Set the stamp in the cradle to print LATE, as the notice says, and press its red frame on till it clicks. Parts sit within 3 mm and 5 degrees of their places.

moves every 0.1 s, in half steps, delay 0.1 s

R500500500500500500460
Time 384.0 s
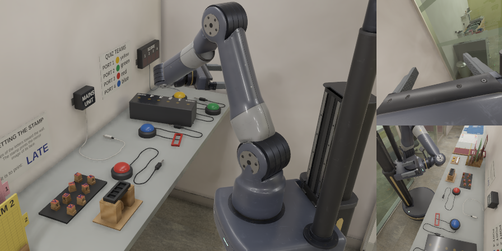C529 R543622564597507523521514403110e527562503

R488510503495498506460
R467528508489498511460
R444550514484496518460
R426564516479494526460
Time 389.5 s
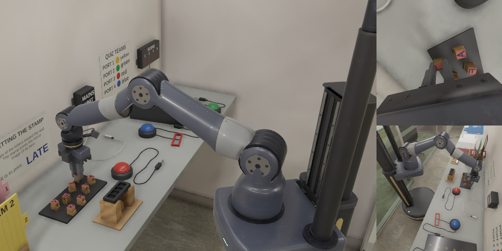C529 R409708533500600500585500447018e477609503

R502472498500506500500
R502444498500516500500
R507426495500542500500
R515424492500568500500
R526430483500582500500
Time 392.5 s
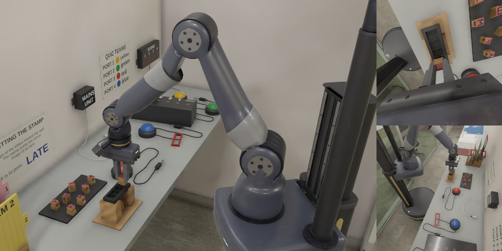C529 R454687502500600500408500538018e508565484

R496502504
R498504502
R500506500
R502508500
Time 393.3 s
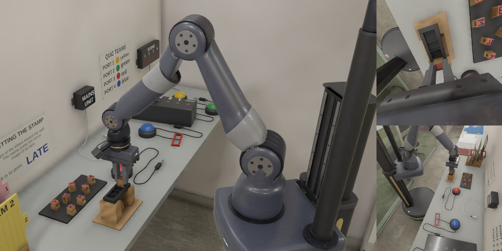C529 R453690502500600500408500538018e505567485

R500504500
hold
R502500500
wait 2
R502500500500500500510
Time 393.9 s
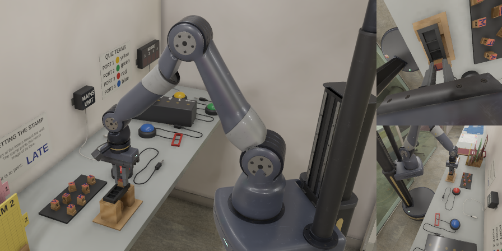C529 R453691502500600500408500538018e505567485

R502500500500500500507
hold
hold
R500486500
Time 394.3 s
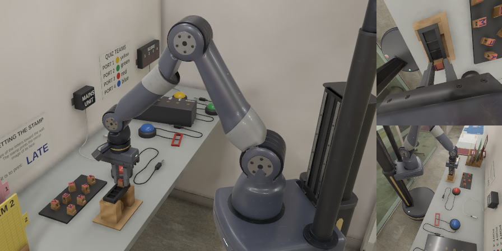C529 R453691502500600500408500538025e505567485

R498464502
R482458516500502500503
R455470539500506500500
R435494557500510500500
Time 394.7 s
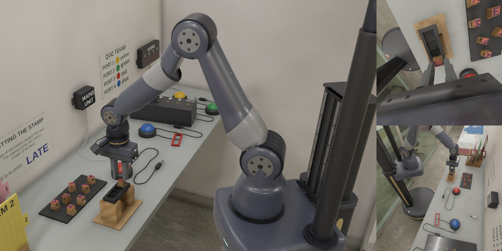C529 R452685503500600500408500539028e507566485

R431514561500512500500
R431526563500512500500
R431530561500512500500
R433534559502512502500
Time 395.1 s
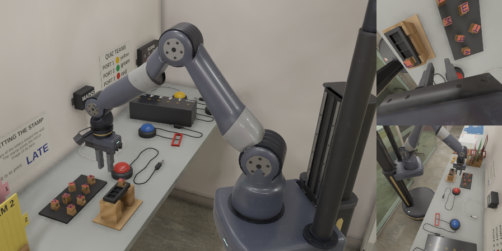C529 R437687516501600500411501546028e497575492

R435540557502510502500
R451542545500506500500
R471544525500504500500
R489532509
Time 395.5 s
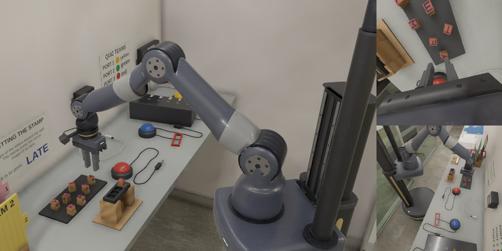C529 R423696528501600500415501553028e487590499

R498512502502502502500
R502500500
hold
hold
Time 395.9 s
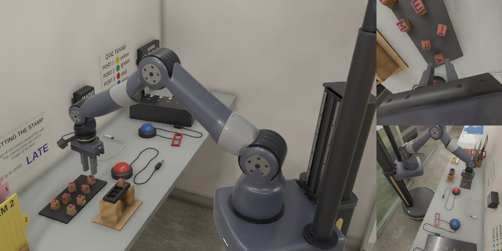C529 R422700529500600500416500554028e485593501

R500514500
R500530500
R500536500
R502530500
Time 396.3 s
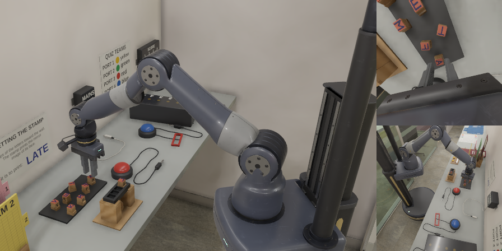C529 R422703529500600500416500554028e484595501

R502518500
R502508498
R502502498
hold
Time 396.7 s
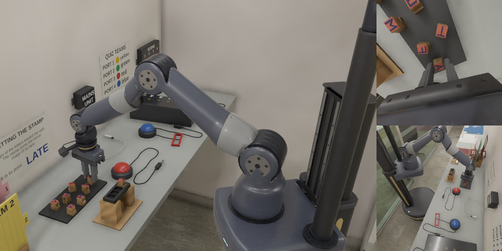C529 R421708530500600500416500554028e482598502

R502498500500500500472
hold
hold
hold
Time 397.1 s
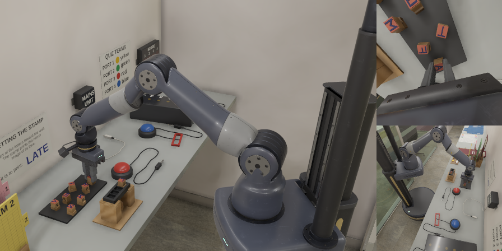C529 R422708529500600500416500554019e482598502

hold
hold
R502472500
R502440498500498500500
R507414493500494502500
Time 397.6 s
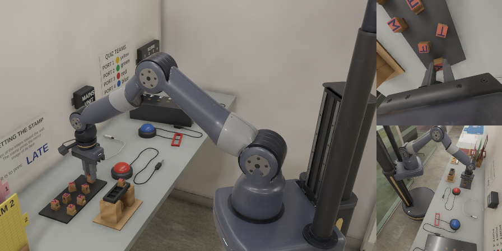C529 R422704530500600500416500554018e483597501

R516404484500492500500
R536412464500492500500
R554434444500490500500
R566454431500488500500
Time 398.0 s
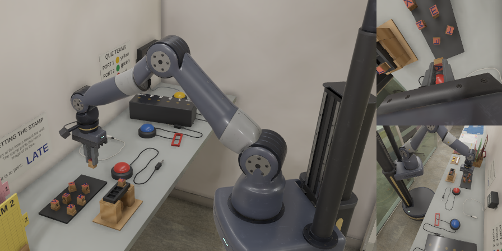C529 R425688525499600500413499550018e491583497

R571468423500488498500
R573478421498490498500
R573484421498490500500
R564494433
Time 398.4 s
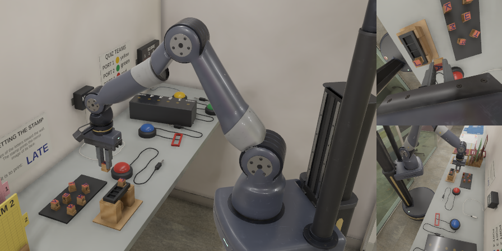C529 R442680507500600500409500541018e503569487

R550506447500496498500
R532518465
R516526484
R509530495
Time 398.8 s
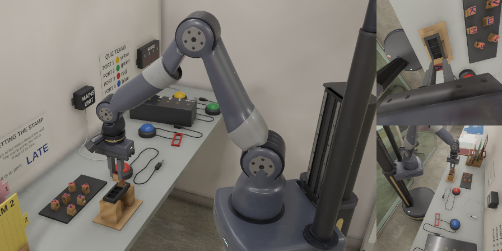C529 R451682497500600501408500539018e509564481

R504528498
R500518500
hold
hold
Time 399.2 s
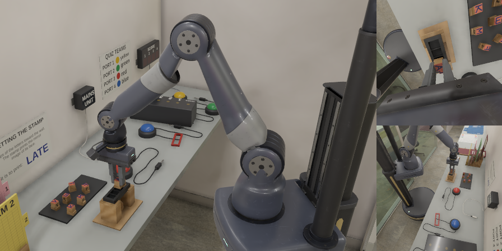C529 R451687497500600500408500539018e506566482

hold
R502502500
R500504500500498500500
R500508502
R500510502
R502512500
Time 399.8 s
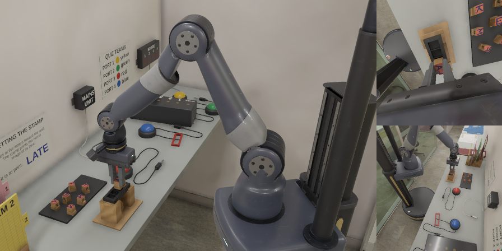C529 R451688497500600500407500538018e505566482

R502512500500500502500
R502510500
R500506500
R500504500
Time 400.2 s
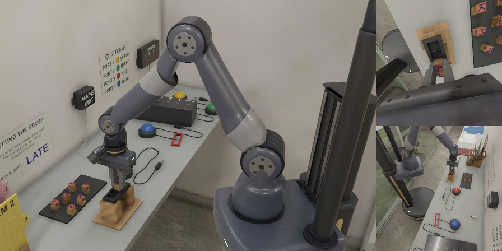C529 R451691497500600500407500538018e504567483

hold
hold
R502502500500500500510
R502502500500500500507
hold
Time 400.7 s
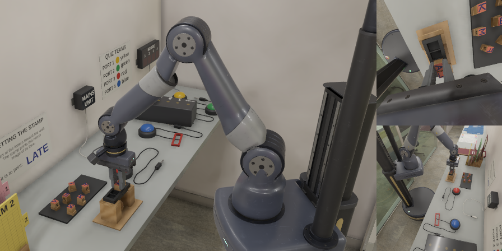C529 R451691497500600500407500538019e504568483

hold
R498484502500498500500
R494458503500496500500
R470454515500484500503
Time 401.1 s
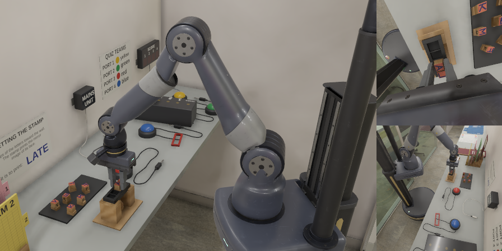C529 R451690497500600500407500537025e504567483

R436474533500468500500
R415502545500456500500
R408518546500448500500
R410526547500444500500
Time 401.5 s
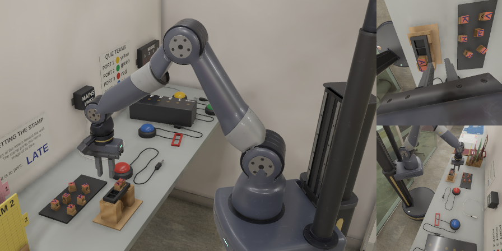C529 R439685503500600500401500517028e500571485

R412528547500442502500
R413530545500444502500
R411534545500448502500
R425540538500458502500
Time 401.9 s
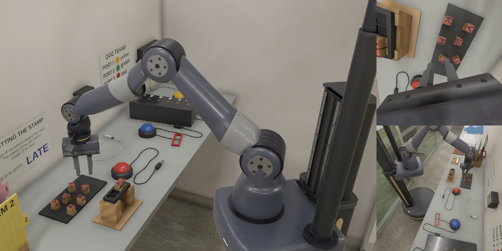C529 R419691513500600500403500474028e487586491

R455544525500472502500
R481534512500486500500
R494516503
R500502500500498502500
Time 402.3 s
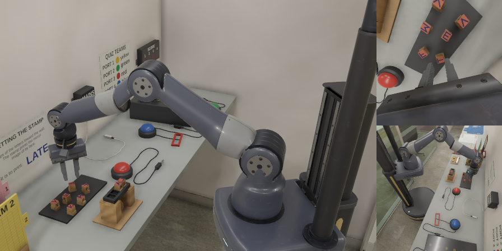C529 R408699519501600500412500453028e478601495

hold
hold
R500514500
R500530500
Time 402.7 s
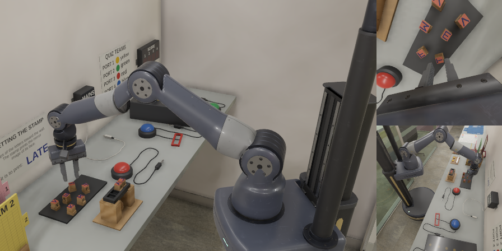C529 R408700519500600500412500452028e478601495

R500534500
R502526500502500500500
R502518500
R502510498
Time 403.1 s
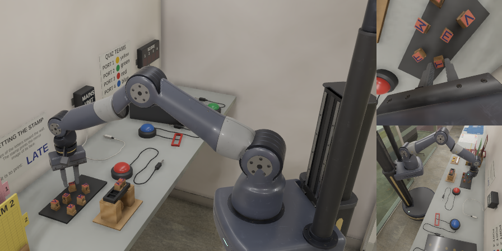C529 R407707519500600500412500452028e476605496

hold
hold
R502498500500500500472
hold
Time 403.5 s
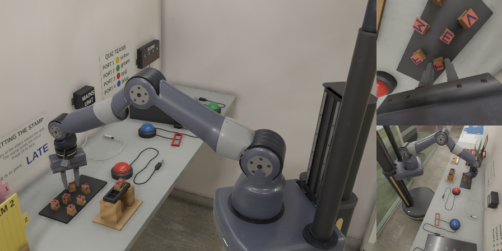C529 R407708519500600500412500452028e476606495

hold
hold
hold
hold
R502472500500496502500
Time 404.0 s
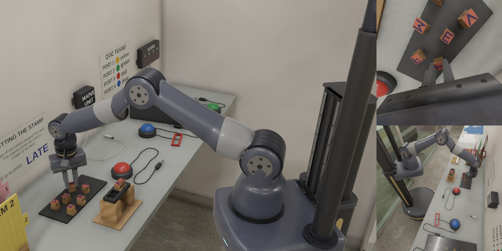C529 R407708519500600500412500452018e476606495

R502446498500488502500
R506426497500466500500
R513422493500442498500
R522426486500428500500
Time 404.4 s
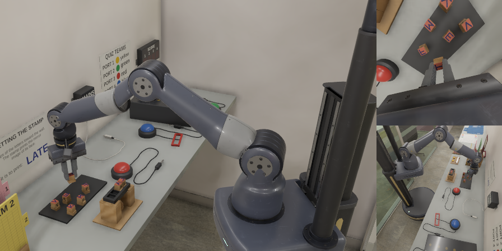C529 R408696519499600500422500437018e479600495

R532436479500424500500
R545456473500422498500
R552470467498418498500
R554480466498418500500
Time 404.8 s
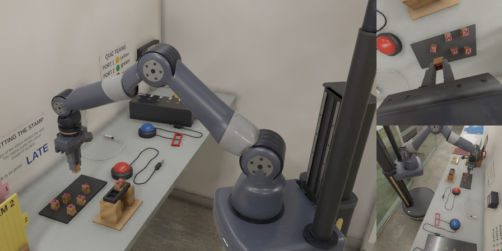C529 R414685515500600501462500407018e485587491

R554484466500420500500
R556486466500418500500
R554488466500418500500
R556488464500418500500
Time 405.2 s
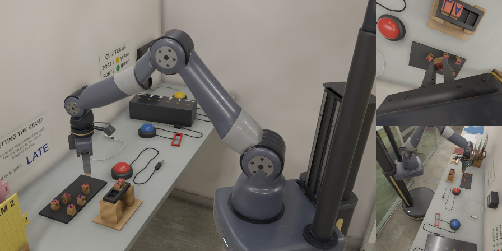C529 R427682507499600500531500405018e494577487

R558486462500420500500
R563488461498422500500
R565494461498428498500
R560502464500442498500
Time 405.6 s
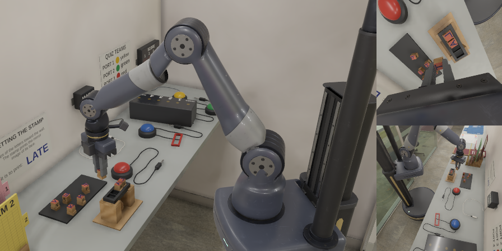C529 R440679498499600500579500439018e503568482

R550508467500458500500
R532518479500478500500
R517524492
R506530497
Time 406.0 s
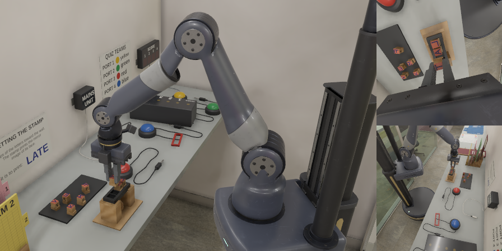C529 R449682492500600500592500462018e508564479

R502528498500500500500
R500516500
hold
hold
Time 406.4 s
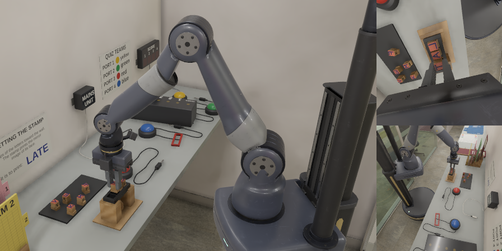C529 R449687492500600500592500462018e505566480

hold
hold
hold
R500500500
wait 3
R500500500
R500502500
R500506498
R502510500
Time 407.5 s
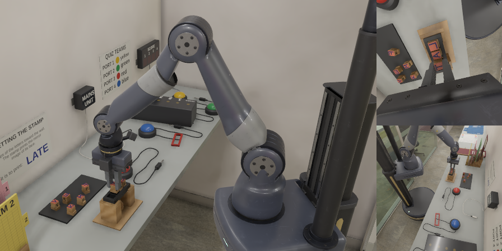C529 R449688492500600500592500461018e505566480

R502512500
R502512500
R502510500
R502506500
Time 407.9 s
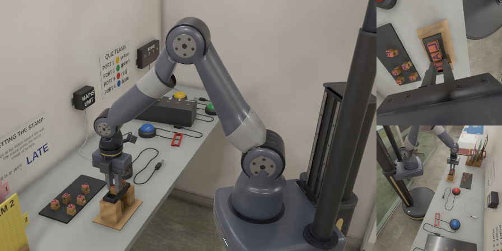C529 R449690492500600500592500461018e503568480

R502502500
hold
hold
R500500500500500500510
R500500500500500500507
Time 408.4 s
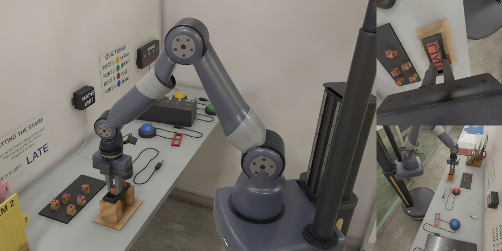C529 R449691492500600500592500461018e503568480

hold
R502500500
R500486500500502500500
R498462502500506500500
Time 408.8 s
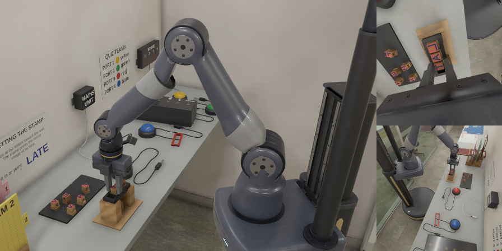C529 R449691492500600500592500461025e503568480

R477456508500522500500
R446472516500546500500
R425494522500564500503
R423508522500574500500
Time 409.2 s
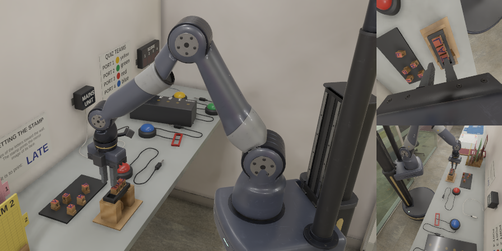C529 R445684493500600500587500450025e503567480

R429518520500578500500
R434522519500578500500
R434522519500578502500
R434522519500578502500
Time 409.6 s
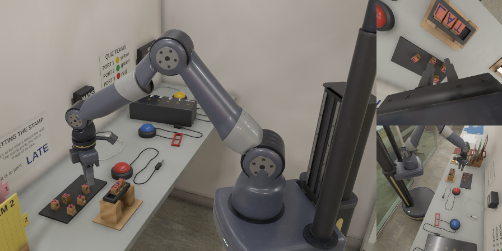C529 R427687498500600500541500409028e492577483

R433526521500576500500
R431532521502572500500
R442536518502560502500
R463540510500542502500
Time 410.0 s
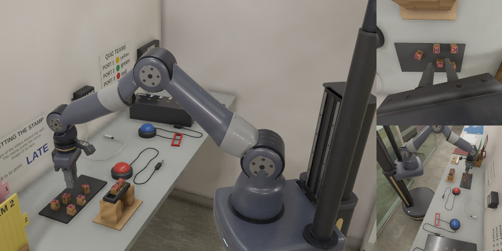C529 R412693502501600500485500401028e482591486

R485532504500522502500
R498516502
hold
R502498500500500500500
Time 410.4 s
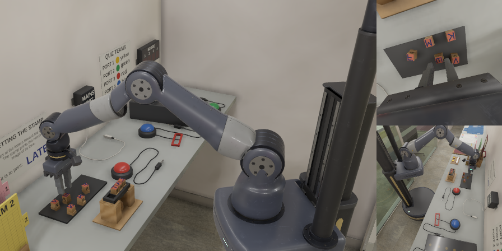C529 R407700504500600500465500406028e477598487

hold
hold
R502514498
R502528498
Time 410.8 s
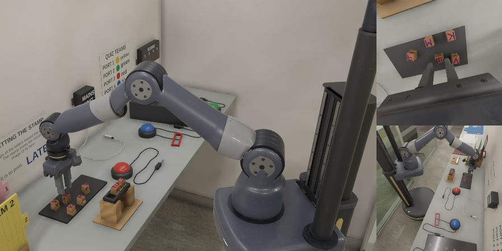C529 R406700504500600500465500406028e477598487

R502534500
R502528500
R502518500
R502508500
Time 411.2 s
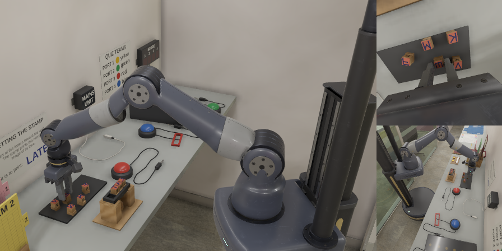C529 R406707504500600500465500406028e476602487

R502502500
hold
R502498500500500500472
R502498500
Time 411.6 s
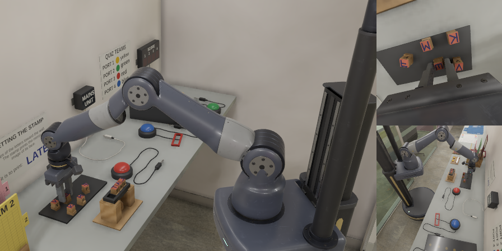C529 R406708504500600500465500406028e475603487

hold
hold
hold
hold
R502472500500498500500
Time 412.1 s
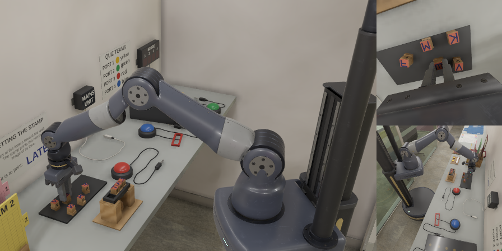C529 R406708504500600500465500406018e475603487

R502444498500490500500
R508420497500468500500
R517412494500448500500
R534418488500434500500
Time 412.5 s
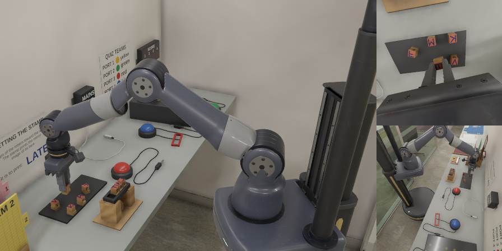C529 R407695503500600500481500402018e478597487

R551434479500426500500
R563456475500424500500
R570470471500422498500
R576478470500422498500
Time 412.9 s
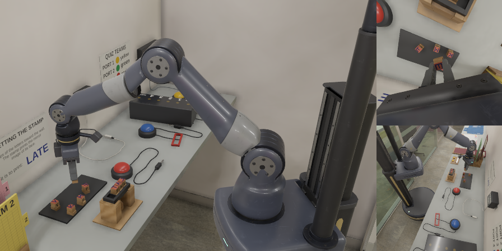C529 R419683499499600500535501406018e488582483

R580480469500422500500
R582484469498426500500
R582488467500432498500
R574498470500444498500
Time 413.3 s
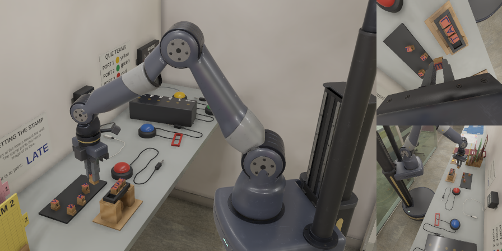C529 R436679492499600500580501440018e500570480

R561506477500460500500
R540518486500480500500
R521526492
R508530497
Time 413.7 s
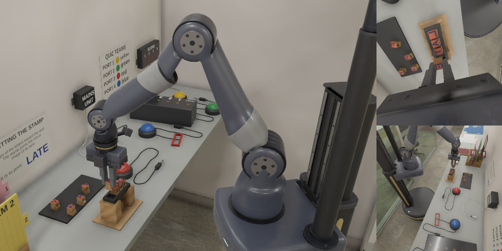C529 R447682487500600501593501462018e507565477

R502526500
R502516500
hold
hold
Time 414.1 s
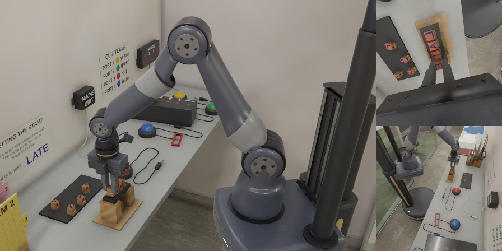C529 R447687487500600501592500462018e504566477

hold
R500502500
R500504500
R500506500
R500510502
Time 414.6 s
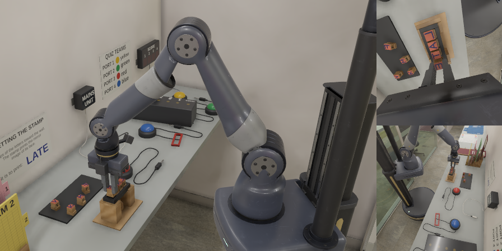C529 R447687487500600501592500462018e504567477

R500512502
R502512502
R502510500
R502508500
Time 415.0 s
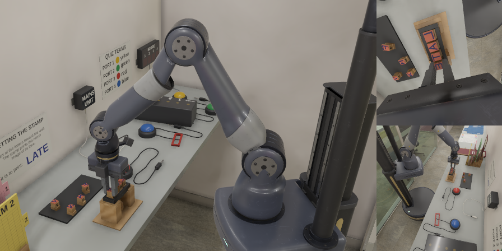C529 R447689487500600501592500462018e502568478

hold
hold
R500500500500502500510
R500500500500502500507
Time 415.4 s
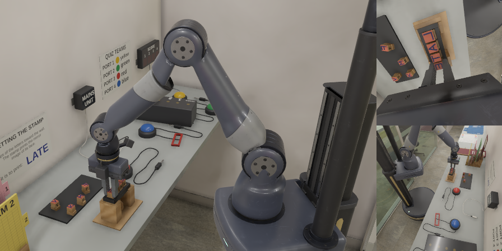C529 R447691487500600501592501462018e502568478

hold
hold
R502484502498500500540
R502458502498500502540
